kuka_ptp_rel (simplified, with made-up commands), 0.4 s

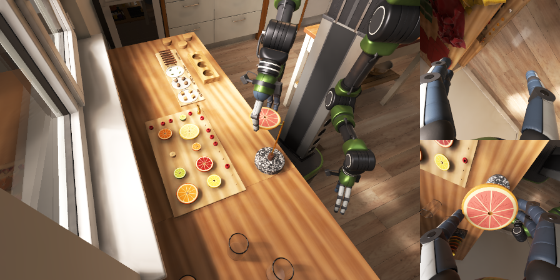R joints -41 47 98 -5 -103 -160, 538 188 1104, -6 16 -98, -93 -37 -1, 90, tips 0 -54 145, 12 52 147, -12 54 147. L joints 48 -14 115 -10 -112 -15, 289 478 717, 31 34 -89, -76 -47 -45, 126, tips 0 75 145, 12 -74 147, -12 -74 147. Torso joints 555. Base. Camera 956 525 1640, -33 -52 -79, -84 54 0

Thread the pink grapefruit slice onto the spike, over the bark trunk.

R: PTP_REL {A1 -3.83, A2 -0.54, A3 1.36, A4 -1.92, A5 -1.17, A6 1.98}
R: GRIP(75.1)
L: PTP_REL {A1 -0.09, A2 0.01, A3 -0.01, A4 -0.01, A5 -0.02, A6 0.09}
